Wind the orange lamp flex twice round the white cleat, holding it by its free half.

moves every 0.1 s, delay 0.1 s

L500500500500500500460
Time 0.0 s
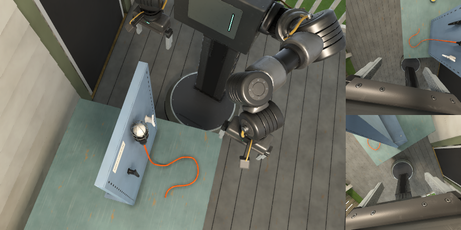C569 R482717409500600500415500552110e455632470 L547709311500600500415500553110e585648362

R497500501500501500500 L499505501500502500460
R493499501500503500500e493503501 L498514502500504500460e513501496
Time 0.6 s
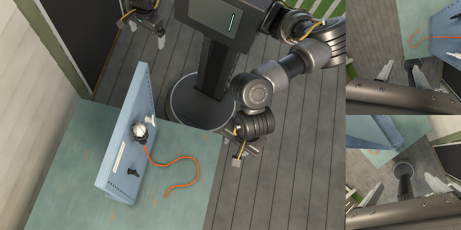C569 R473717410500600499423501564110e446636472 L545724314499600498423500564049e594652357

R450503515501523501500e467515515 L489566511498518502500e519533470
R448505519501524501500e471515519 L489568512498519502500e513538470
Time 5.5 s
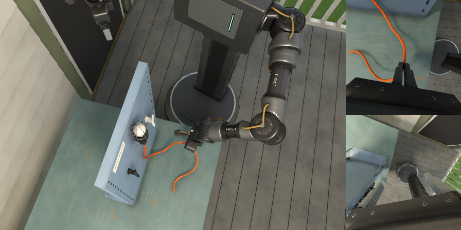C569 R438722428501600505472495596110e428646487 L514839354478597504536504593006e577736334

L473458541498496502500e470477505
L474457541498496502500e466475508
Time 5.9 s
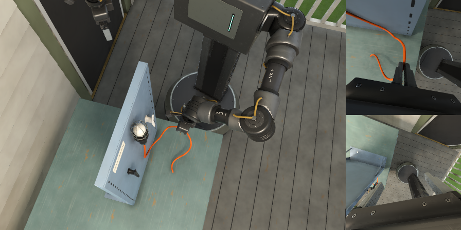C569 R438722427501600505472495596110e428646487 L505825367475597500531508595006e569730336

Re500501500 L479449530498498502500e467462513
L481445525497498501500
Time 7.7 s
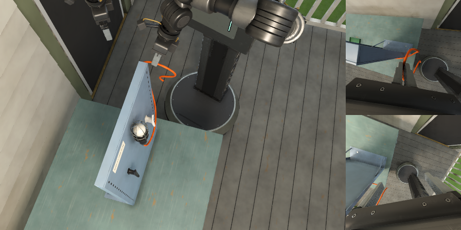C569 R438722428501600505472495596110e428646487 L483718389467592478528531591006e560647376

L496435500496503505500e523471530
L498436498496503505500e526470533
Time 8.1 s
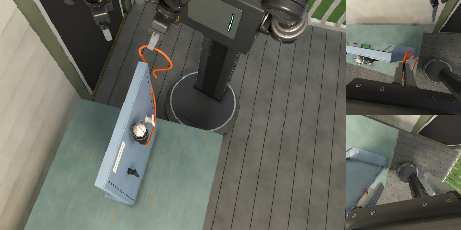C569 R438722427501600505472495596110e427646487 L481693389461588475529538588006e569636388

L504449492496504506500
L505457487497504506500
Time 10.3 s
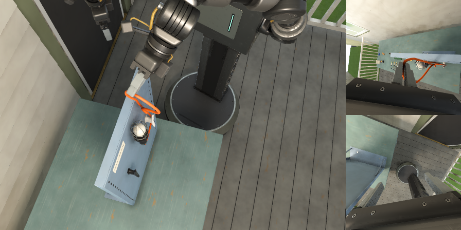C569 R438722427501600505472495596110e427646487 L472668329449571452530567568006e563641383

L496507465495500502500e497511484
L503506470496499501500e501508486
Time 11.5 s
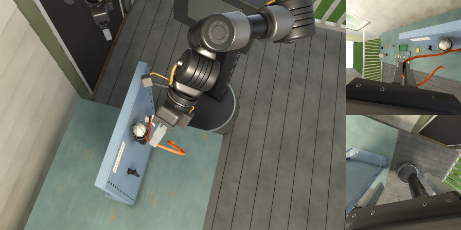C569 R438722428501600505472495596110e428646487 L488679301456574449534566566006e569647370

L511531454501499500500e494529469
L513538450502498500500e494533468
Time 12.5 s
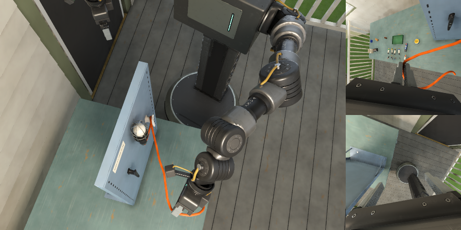C569 R438722428501600505472495596110e428646487 L503728264458580457535557574006e572679343

L524572484505499500500e519538478
L519575489505499500500e514540481
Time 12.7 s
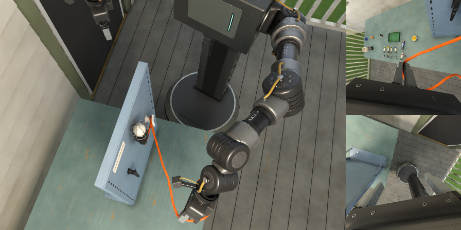C569 R438722428501600505472495596110e427646487 L508741261459582460535555576006e576686338

L514576494505498500500e511542484
L510578498505498500500e507542487
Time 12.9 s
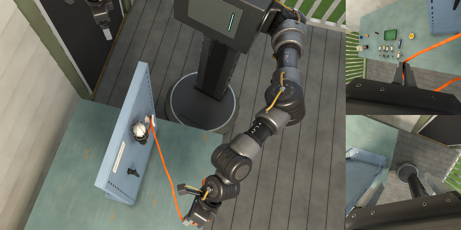C569 R438722428501600505472495596110e427646487 L510755260459583463534552578006e578694335

L503578502505498501500e499542491
L496578506505499500500e492545495
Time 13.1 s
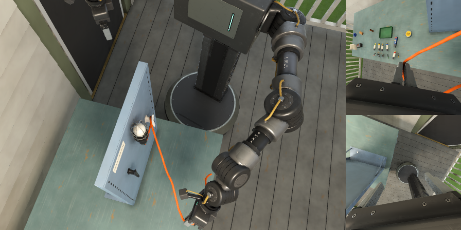C569 R438722428501600505472495596110e427646487 L511769260458584466533549581006e579702333

L490577510505499501500e488546498
L486576515505498501500
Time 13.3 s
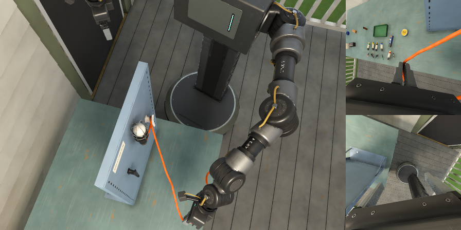C569 R438722428501600505472495596110e428646487 L509783262458585469533547582006e576710333

L482575520505498501500
L478572525505498500500
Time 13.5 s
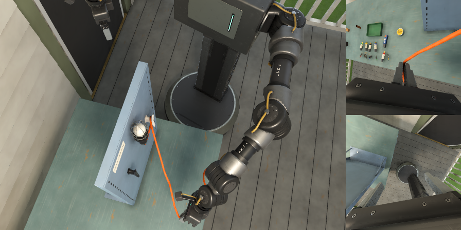C569 R438722428501600505472495596110e428646487 L506797266457586471531544584006e573719333

L474569530505498500500
L473566535505498501500
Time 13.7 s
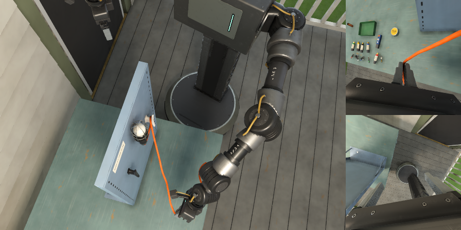C569 R438722428501600505472495596110e428646487 L501810271457586473530541586006e569728335

L472563541505499501500
L473560545506499500500
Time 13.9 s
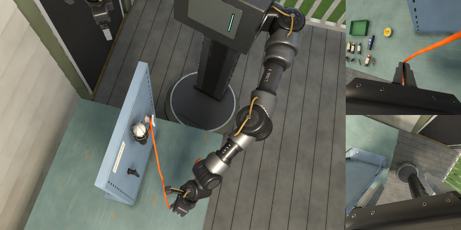C569 R438722428501600505472495596110e428646487 L496821278457587476529539587006e565736338

L473554549506498500500
L474549550506498500500
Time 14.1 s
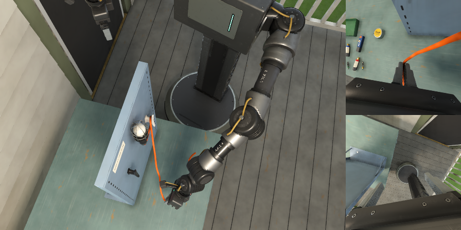C569 R438722428501600505472495596110e428646487 L490831287457588479528535589006e560742342

L482532536
L492515517
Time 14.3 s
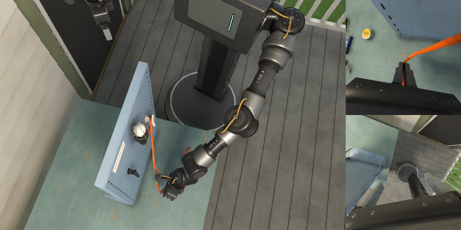C569 R438722428501600505472495596110e428646487 L487838294456588481527533590006e559745343

hold
hold
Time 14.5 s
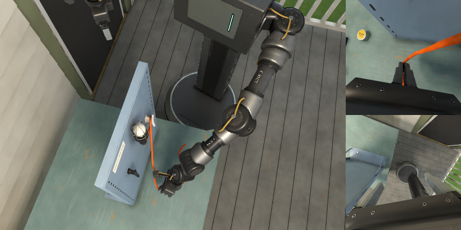C569 R438722428501600505472495596110e428646487 L485839296456588481527533590006e558747344

hold
hold
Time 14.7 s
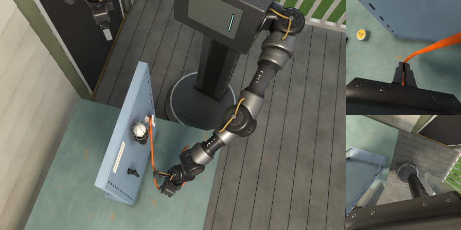C569 R438722428501600505472495596110e428646487 L486839296456588481527533590006e558747344

hold
hold
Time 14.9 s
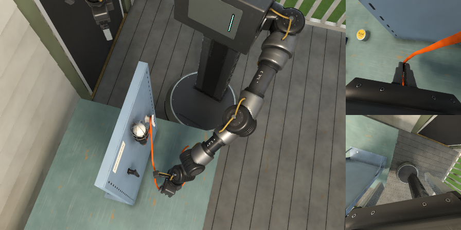C569 R438722428501600505472495596110e428646487 L486839296456588481527533590006e558747344

hold
hold
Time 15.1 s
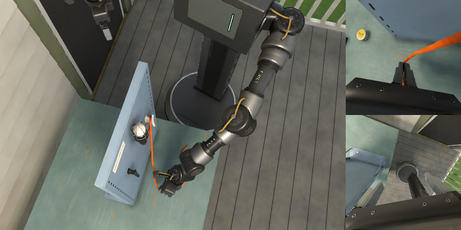C569 R438722428501600505472495596110e428646487 L485839296456588481527533590006e558747344

hold
hold
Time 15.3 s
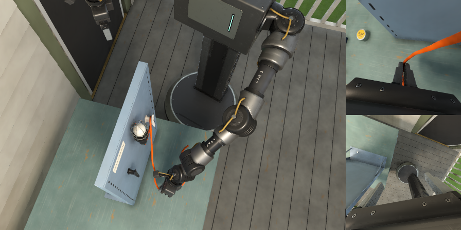C569 R438722428501600505472495596110e428646487 L486839296456588481527533590006e558747344

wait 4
L491514521503499500500
L481527541505499500500e485516515
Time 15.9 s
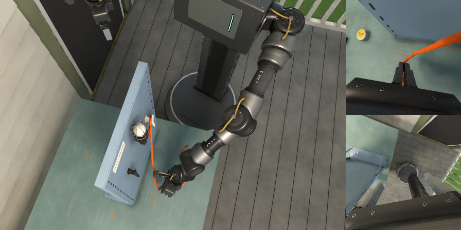C569 R438722428501600505472495596110e428646487 L486839296456588481527533590006e558747344

L474534558506498500500e481520520
L475529559505498499500e484517518
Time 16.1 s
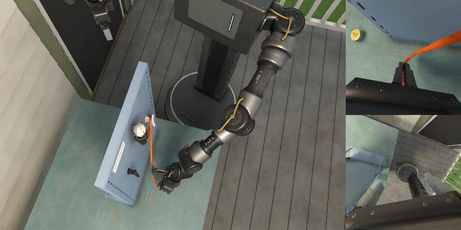C569 R438722427501600505472495596110e427646487 L481845305456589485526529592006e554752349

L484525561506498499500e494514509
L493521562506499499500e502511502
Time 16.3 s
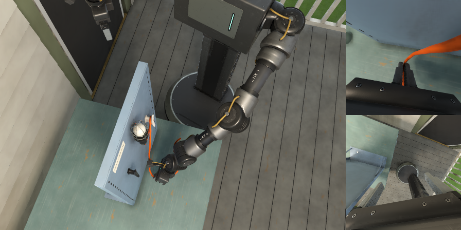C569 R438722428501600505472495596110e427646487 L476850316457589487525526593006e553755351

L503516562506499499500e508508497
L507513565507499498500e510508496
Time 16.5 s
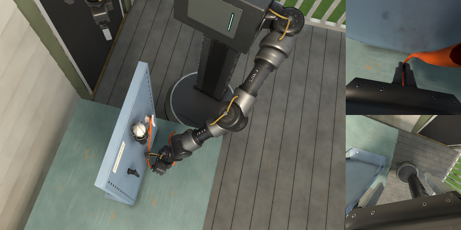C569 R438722428501600505472495596110e427646487 L475854328457590490524522595006e555756350

L512509564507499497500e511506495
L514505565507499497500e510507496
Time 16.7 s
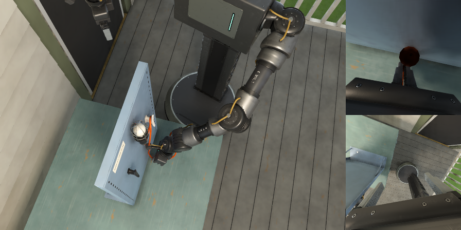C569 R438722428501600505472495596110e427646487 L476855337457590492523519595006e556756350

L516500565507500497500e508505497
L517496565507500497500e507504498
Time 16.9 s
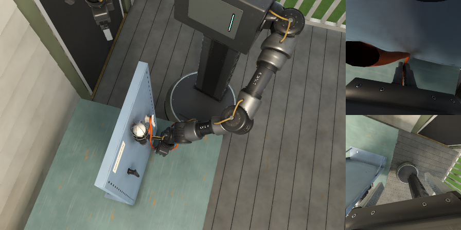C569 R438722428501600505472495596110e427646487 L479856352459591496522514597006e560758348

L517490565507499496500e501503500
L516486563506499495500e497501502
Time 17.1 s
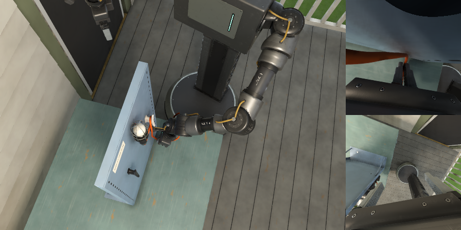C569 R438722428501600505472495596110e427646487 L483855364460592500522509597006e561758348

L515479564506500494500e491498504
L517474562506501494500e488494504
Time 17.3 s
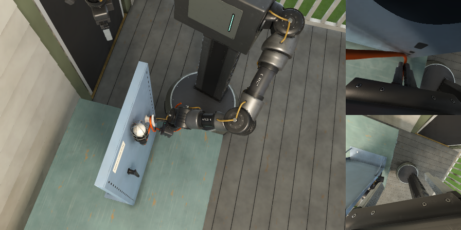C569 R438722427501600505472495596110e428646487 L485852376463593503521505598006e560758348

L526467558506501494500e490489500
L537463551506501493500e494485496
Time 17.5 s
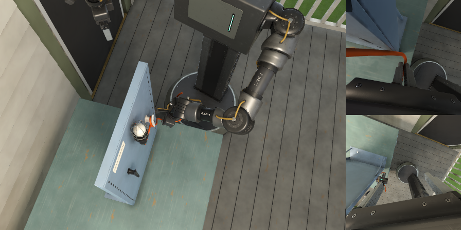C569 R438722428501600505472495596110e427646487 L489846387466594507521501598006e558756348

L546458544506501492500e496480493
L549454538506501492500e495474492
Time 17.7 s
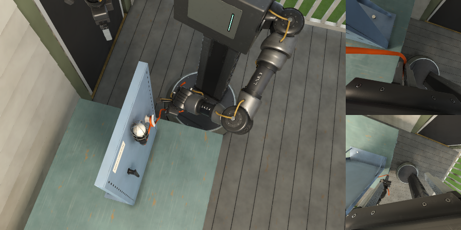C569 R438722428501600505472495596110e427646487 L496839396470595510521496598006e558753347

L545447536505502491500e487466493
L540442536505503491500e478458498
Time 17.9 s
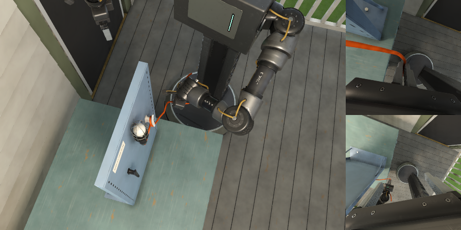C569 R438722427501600505472495596110e427646487 L505830403474596513521492598006e557747345

L533436534505503490500e471444502
L529434530505503490500e471426504
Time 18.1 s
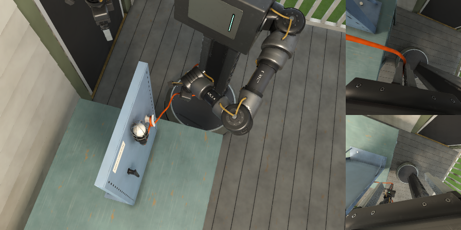C569 R438722427501600505472495596110e428646487 L512819409479596517522488597006e552738345

L519430527504504491500e473423508
L510428526504504492500e480422512
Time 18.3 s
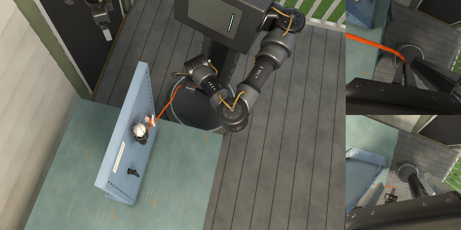C569 R438722427501600505472495596110e427646487 L516806414484597520522484596006e546722346

L501426522503504492500
L497424517502504493500
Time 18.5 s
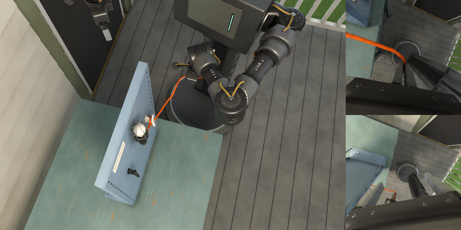C569 R438723427501600505472495596110e428646487 L517792419489597522523481595006e543708349

L500424508500504495500
L505423500497503498500
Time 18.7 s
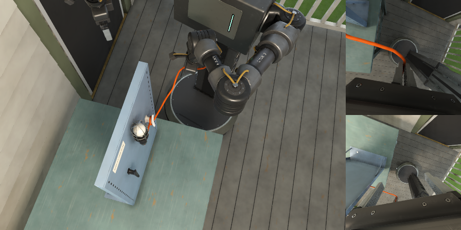C569 R438722427501600505472495596110e428646487 L516782421493597523524480595006e543702350

L509425490494502500500
L509425484493502500500
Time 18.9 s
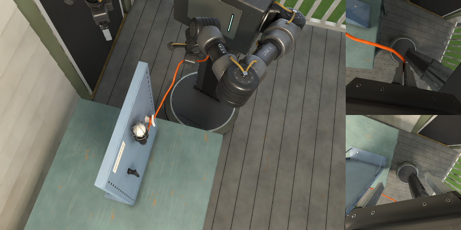C569 R437723427501600505472495596110e428646487 L516767421495598521525481595006e546689352

L503426479491502501500e538437513
L496427475490501502500e543432522
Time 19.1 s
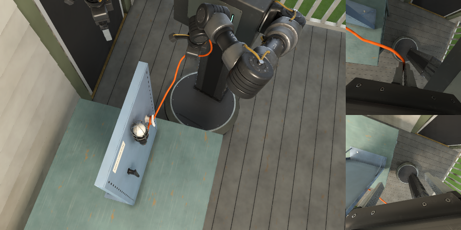C569 R438722427501600505472495596110e428646487 L518750417494599516526486596006e557671355

L489429470489501504500e543436528
L483431466489500504500e544439535
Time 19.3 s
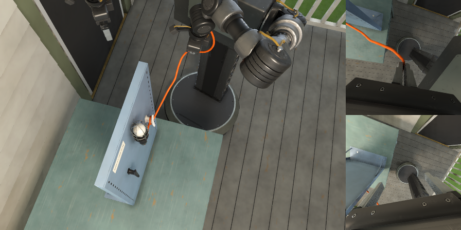C569 R438722427501600505472495596110e428646487 L517740413493599511527492596006e560664357

L474437465489501505500e532448542
L464441464489501506500e519454549
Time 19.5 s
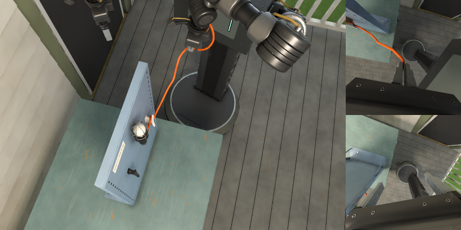C569 R438722427501600505472495596110e427646487 L513724405490599502527501596006e571648367

L457449463489502506500e503468545
L455455460489502506500e493478539
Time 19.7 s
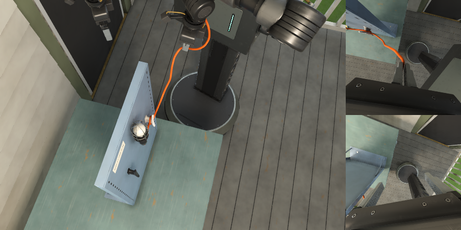C569 R438722427501600505472495596110e428646487 L506714398486599496527508596006e572642376

L462463460490502506500e492487527
L472470462492502506500e495492518
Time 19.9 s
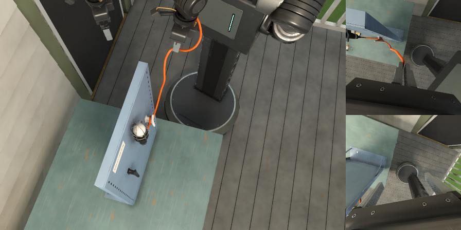C569 R438722428501600505472495596110e428646487 L499708392484598491528513595006e571640379

L478477462493502506500e496496511
L481480461493502505500e494498509
